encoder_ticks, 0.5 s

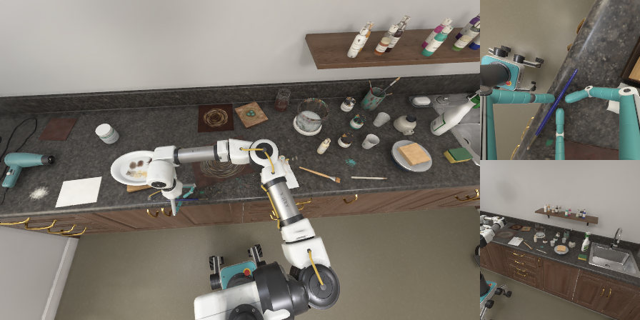R joints 104 0 -96 82 -82 85 -88, 461 185 888, 0 0 -100, 98 -19 0, 22, tips 0 -18 168, 15 9 167, -15 8 167. Torso joints 269. Base. Camera 135 -17 1776, 47 -11 -88, -23 -97 0
3230,2046,956,2976,1116,3020,1049,22,0,-18,168,15,9,167,-15,8,167,269,0,0,2048

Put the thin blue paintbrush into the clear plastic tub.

3227,2046,955,2972,1115,3018,1045,6,0,-10,167,7,4,167,-7,4,167,269,0,0,2048
